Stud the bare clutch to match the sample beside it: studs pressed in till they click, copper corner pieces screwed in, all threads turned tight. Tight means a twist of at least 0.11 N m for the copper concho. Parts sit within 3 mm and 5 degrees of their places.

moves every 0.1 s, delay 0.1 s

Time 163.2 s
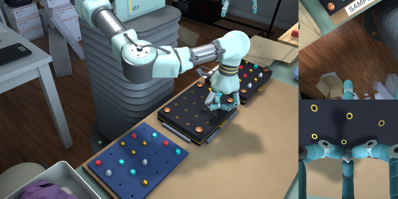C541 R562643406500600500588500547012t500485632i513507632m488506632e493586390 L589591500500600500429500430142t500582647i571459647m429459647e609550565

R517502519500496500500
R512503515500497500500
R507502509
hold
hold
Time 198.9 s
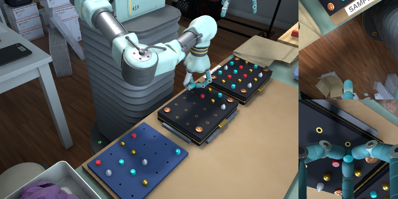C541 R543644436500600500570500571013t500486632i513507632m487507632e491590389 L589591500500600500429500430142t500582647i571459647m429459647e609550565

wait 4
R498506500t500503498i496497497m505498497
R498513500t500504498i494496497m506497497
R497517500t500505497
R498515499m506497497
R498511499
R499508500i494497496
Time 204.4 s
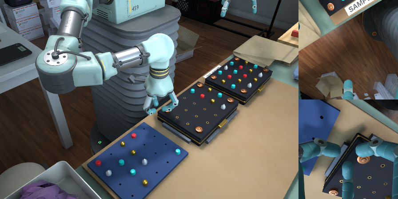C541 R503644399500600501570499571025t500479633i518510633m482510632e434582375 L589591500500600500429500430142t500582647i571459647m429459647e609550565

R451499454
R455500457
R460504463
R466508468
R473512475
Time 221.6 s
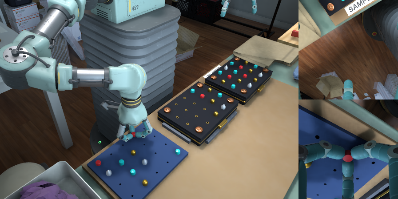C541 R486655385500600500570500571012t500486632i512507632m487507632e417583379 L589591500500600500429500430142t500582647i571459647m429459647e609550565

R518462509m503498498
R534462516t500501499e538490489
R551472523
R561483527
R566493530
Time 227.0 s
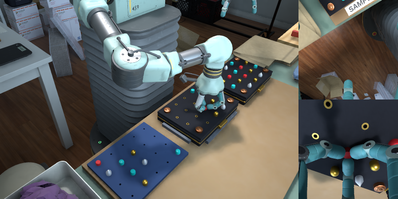C541 R550649411500600500570500571010t500486632i511506633m488507633e484588385 L589591500500600500429500430142t500582647i571459647m429459647e609550565

R498504500t500504497i495497496
R497510501t500505497i494497496m506496495
R497516501
R496517501t500506497i493496496m508495495
Ri492495495m509495495
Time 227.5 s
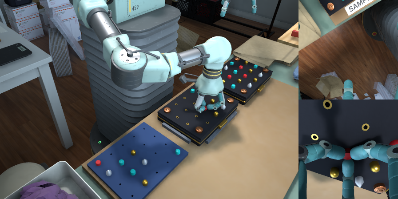C541 R550650411501600500570499571011t500486631i511506631m488507631e484589385 L589591500500600500429500430142t500582647i571459647m429459647e609550565

hold
Rt500507497i490494494m510494494
hold
Rt500508497i489494494m512493494
R497512501t500507498i491495496m509495496
R497504500t500502500i497498499m503498499
R498495499t500499500i501500500m499500500
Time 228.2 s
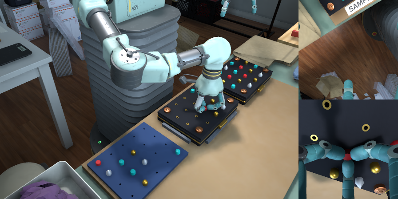C541 R550651411501600500570499571011t500486630i511506630m488507630e484589385 L589591500500600500429500430142t500582647i571459647m429459647e609550564

R497485496t500498500i502501500m498501500
R493477491t500496500i503502500m497502500
R484476477t500497500
R474482463t500497501i504502501m497502501
R467490451t500498502i504502502m498501502
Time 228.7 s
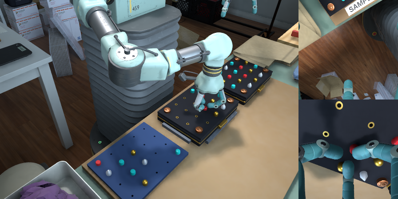C541 R547645405500600500570500571018t500482630i514508630m485509630e480585382 L589591500500600500429500430142t500582647i571459647m429459647e609550565

R464495445t500498502m498501502
R464498443t500498501
R464499443i501501501
R465499446
R467500450m499500500
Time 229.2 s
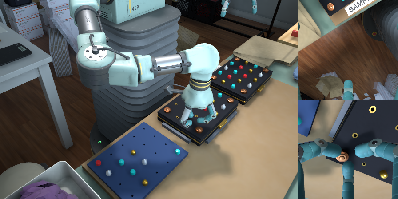C541 R533644384500600501570499571023t500480632i517510632m483510632e462582376 L589591500500600500429500430142t500582647i571459647m429459647e609550565

R471504457
R475509463
R480513471
R485515478
R489515485
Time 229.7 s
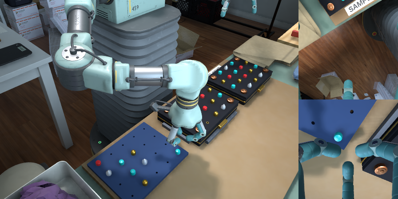C541 R523647370500600501570499571024t500480632i517510633m482510632e453582374 L589591500500600500429500430142t500582647i571459647m429459647e609550565

R493513491
R496508495
hold
hold
hold
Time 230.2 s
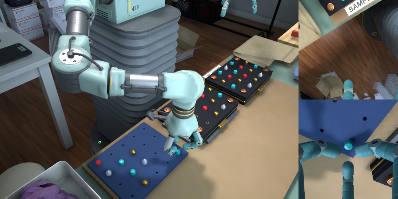C541 R521651367500600500570500571024t500480632i517510633m482510632e451583375 L589591500500600500429500430142t500582647i571459647m429459647e609550565

hold
R499508501
R498515501
R499519501
R499516500
R499512501
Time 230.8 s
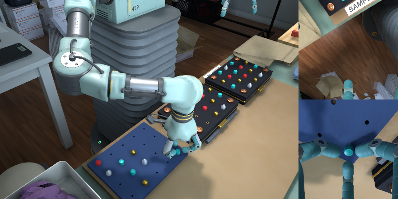C541 R521656367500600500570500571024t500480632i517510633m482510632e452586375 L589591500500600500429500430142t500582647i571459647m429459647e609550565

R499508501t500504500i497498500m503498500
R499505501t500505500i496497500m504498500
Rm504498500
R499502500t500504500i496497500m504498500
Rt500503501i496498500m504498500
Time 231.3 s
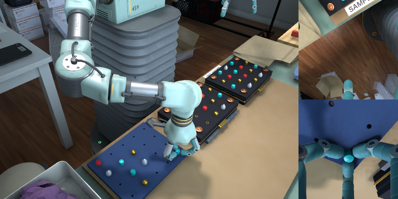C541 R521659367500600500570500571015t500485632i514507632m486508632e452588376 L589591500500600500429500430142t500582647i571459647m429459647e609550565

Rt500503500i498499500m504498500
Rt500499500i498500499m501499499
Rt500501498i496498497m504498497
Rt500503497i493496495m506496495
R499501501t500504497m507496495
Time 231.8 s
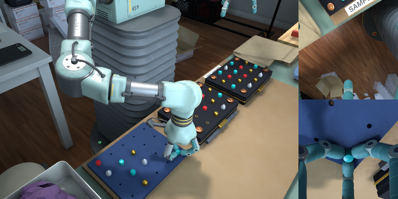C541 R521659367500600500570500571012t500486632i512506632m488507632e452588376 L589591500500600500429500430142t500582647i571459647m429459647e609550565

Rm506497496
Ri494498497m505498497
R499498500t500502499i495498498m505498498
R499495500i496499498m504499498
R499490500
R499484501t500501499m503499498
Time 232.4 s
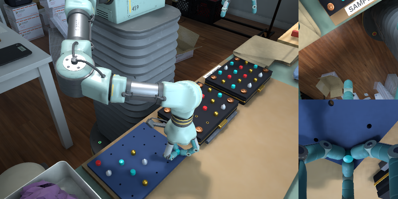C541 R521659367500600500570500571012t500486631i512506632m488507632e452587376 L589591500500600500429500430142t500582647i571459647m429459647e609550565

R499475502i497499498
R501467505
R506462518
R511462534
R517472550m503499499
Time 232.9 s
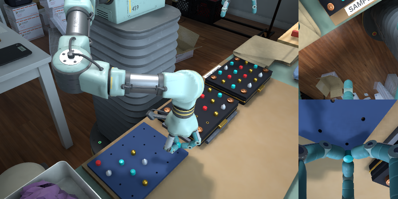C541 R522648370500600500570500571012t500486631i512506632m487507632e452582374 L589591500500600500429500430142t500582647i571459647m429459647e609550565

R521483561t500501500i497499499
R524492567
R524497568
R523499565
R520499560
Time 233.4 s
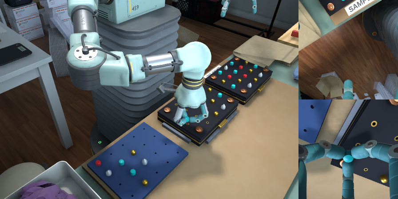C541 R532643393500600500570500571013t500486632i512507632m487507632e465583377 L589591500500600500429500430142t500582647i571459647m429459647e609550565

R518499553
R515500547
R513501540m503498498
R511502533i497498498
R508502526
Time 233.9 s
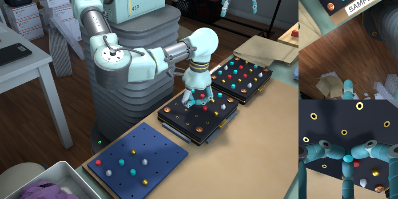C541 R539643413500600500570500571012t500486632i512507632m487507632e478586381 L589591500500600500429500430142t500582647i571459647m429459647e609550565

R506502519
R503501512
hold
hold
hold
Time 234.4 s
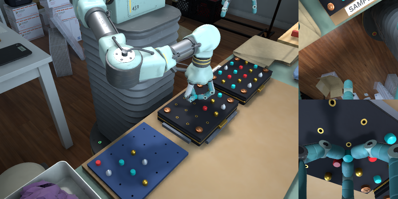C541 R542644419500600500570500571012t500485632i512506632m487507632e481587383 L589591500500600500429500430142t500582647i571459647m429459647e609550565

hold
R499507500t500503498i495498497m505497497
R499514500t500504497i494497496m506497496
R499517500
R499515500
R499511500
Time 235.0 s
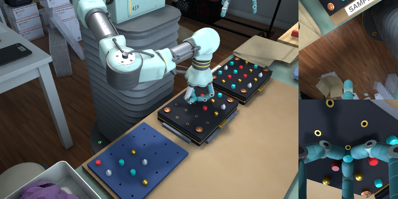C541 R542648419500600500570500571011t500486631i512506632m488506632e481590384 L589591500500600500429500430142t500582647i571459647m429459647e609550565

R498508500
hold
R499502500
R499500500
hold
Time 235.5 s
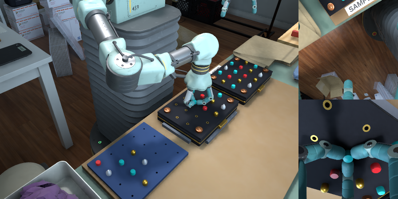C541 R542651419500600500570500571011t500486631i512506632m488506632e481592384 L589591500500600500429500430142t500582647i571459647m429459647e609550565

hold
Rt500502499i497498498m503498498
Rt500500501i499500500m501500500
Rt500498500i501501500m499501500
Rt500498500i502501500m498501500
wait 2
R499497500
R499493500t500499500i501501500m499501500
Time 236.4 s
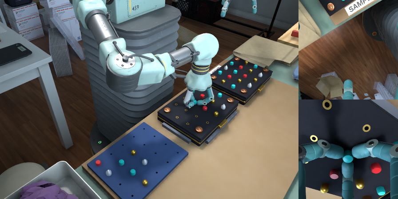C541 R542651419500600500570500571016t500484632i514507632m486507632e481592384 L589591500500600500429500430142t500582647i571459647m429459647e609550565

R499490500t500504501i496499501m504499501
hold
R498495500
Rt500504500i495498500m504497500
Rt500500499i499499499m501499499
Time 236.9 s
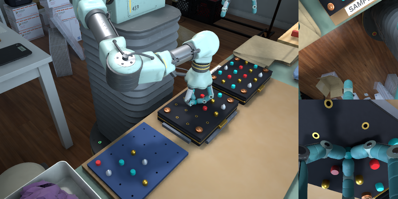C541 R542649419500600500570500571010t500487633i511506634m488507633e481590384 L589591500500600500429500430142t500582647i571459647m429459647e609550565

Rt500507495i489494492m510494492
Rt500514489i481489482m519489482
Rt500519485i476486475m524486475
R499500500
R498502501
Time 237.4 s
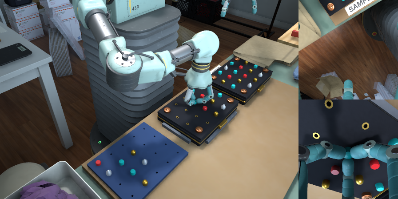C541 R542649419500600500570500571010t500487633i511506633m489507633e481590384 L589591500500600500429500430142t500582647i571459647m429459647e609550565

R498507501t500519484
R497514501
R496517501
hold
hold
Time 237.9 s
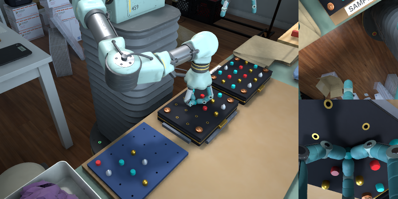C541 R542650419501600500570499571010t500487632i511506632m488507632e480591384 L589591500500600500429500430142t500582647i571459647m429459647e609550565

hold
hold
hold
R497505501t500514490i480489484m519489484
R498496500t500505497i492496495m508496495
R496487496t500499500i500500501m500500501
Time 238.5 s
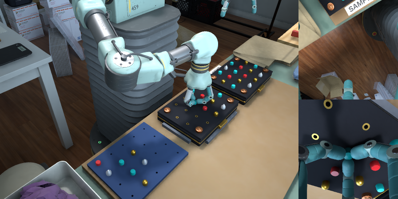C541 R542650419501600500570499571010t500487632i511506632m488507632e481591384 L589591500500600500429500430142t500582647i571459647m429459647e609550565

R491479490t500498500i502501500m498501500
R480478475500503500500t500496500i503502500m497502500
R469483461500505500500t500494500i506503499m494503499
R462492451500507500500t500495500i505503500m495503500
R459496446500508500500t500497501
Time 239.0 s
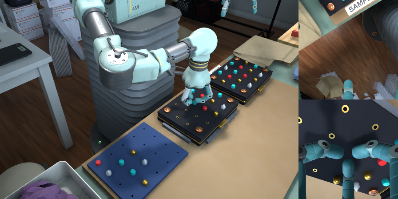C541 R536644411500600500572500569019t500482632i515509632m485509632e471586379 L589591500500600500429500430142t500582647i571459647m429459647e609550565

R458498444500509500500t500498501
R457499444500509500500
R457499444499509500500
R457499444499509500500
R457498443499509500500
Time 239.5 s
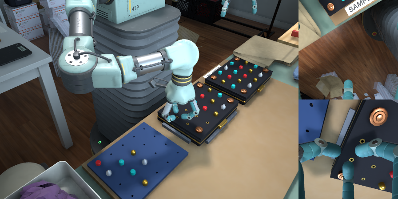C541 R519644390500600500580500560024t500480632i517510633m482510632e448583374 L589591500500600500429500430142t500582647i571459647m429459647e609550565

R458498444500509500500
R460499447500509500500
R463501451500509500500
R467504458500509500500
R472508464499509500500
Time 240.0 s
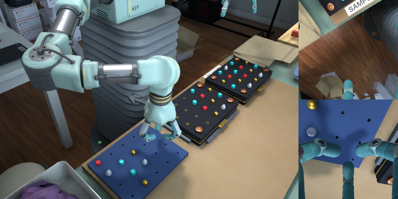C541 R503644369500600501587500550024t500480632i517510633m482510632e432581375 L589591500500600500429500430142t500582647i571459647m429459647e609550565

R478512472499509500500
R483515478499509500500
R488515485500509500500
R492513491500508500500
R495508495500506500500
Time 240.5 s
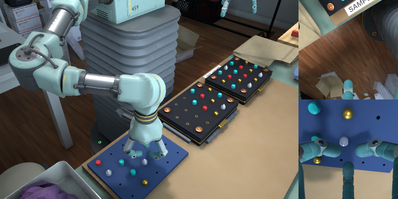C541 R495649359500600500592500539024t500480632i517510633m482510632e427582376 L589591500500600500429500430142t500582647i571459647m429459647e609550565

hold
hold
hold
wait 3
R500499502
hold
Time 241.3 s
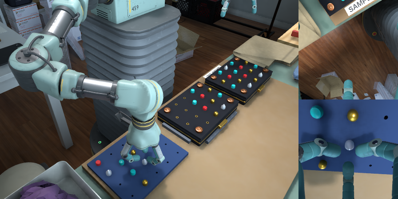C541 R495651358500600500594500535024t500480632i517510633m482510632e427583376 L589591500500600500429500430142t500582647i571459647m429459647e609550565

hold
R500499501
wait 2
R500507501
R500514501
R500518501
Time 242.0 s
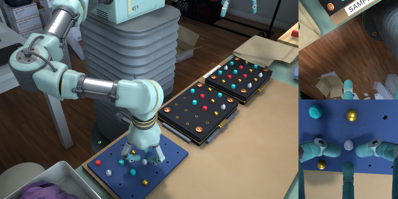C541 R495652358500600500594500535024t500480632i517510633m482510632e427584376 L589591500500600500429500430142t500582647i571459647m429459647e609550565

R499516501e504506501
R499512501
R499508501t500505500i496498500m503498500
R500505500m504498500
R500503501t500505500i496498500m504498500
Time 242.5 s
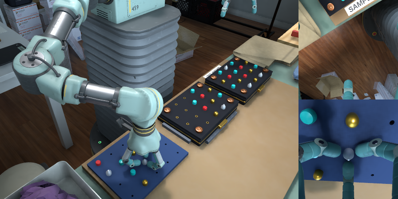C541 R495658358500600500594500535021t500482633i516509633m483510632e428586377 L589591500500600500429500430142t500582647i571459647m429459647e609550565

R499502501t500504500i496497500m504498500
R499501501t500504500i496497500m504498500
Rt500501500i498499500m504497500
Rt500500499i498499498m502499498
Rt500502497i495497496m504497496
